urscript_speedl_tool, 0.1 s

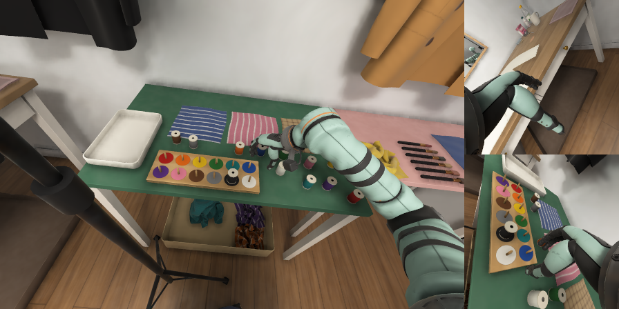R 128 396 331, 0 100 0, -66 0 75, 48, tips 13 9 105, 18 70 105, 3 70 106. L -591 320 0, 0 100 0, 90 0 -44, 81, tips 13 10 103, 18 -89 104, 3 -89 105. Base. Head -20 32. Camera 487, 8 75 65, 99 -11 0

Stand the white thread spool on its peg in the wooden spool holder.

speedl(in_tool([-0.152, -0.071, 0.011, 0.00, 0.00, 0.00]), a=5) # right
rq_move(102) # right
set_thumb([0.000, 0.000, 0.000]) # right
set_index([0.000, 0.000, 0.000]) # right
set_middle([0.000, 0.000, 0.000]) # right
speedl(in_tool([0.001, 0.004, -0.003, 0.00, 0.00, 0.00]), a=5) # left
rq_move(0) # left
set_thumb([0.000, 0.000, 0.000]) # left
set_index([0.000, 0.000, 0.000]) # left
set_middle([0.000, 0.000, 0.000]) # left
set_base([0.000, 0.000, 0.00])
set_head([0.00, 0.00])
